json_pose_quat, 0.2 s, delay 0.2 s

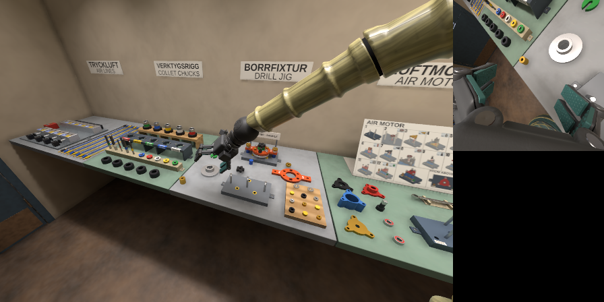R 679 47 156, 25 60 -76, 11 -79 -60, 112. Base. Head -2 31. Camera 140 -4 536, 86 -4 -51, -4 -100 0
{"arm": {"position": [0.679, 0.047, 0.156], "rotation": [0.320, -0.937, -0.011, -0.136], "gripper": 0.112}, "base": [0.000, 0.000, 0.000], "head": [-0.042, 0.538]}

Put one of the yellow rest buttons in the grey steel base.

{"arm": {"position": [0.670, -0.101, 0.124], "rotation": [0.198, -0.976, 0.059, -0.067]}, "head": [-0.040, 0.538]}
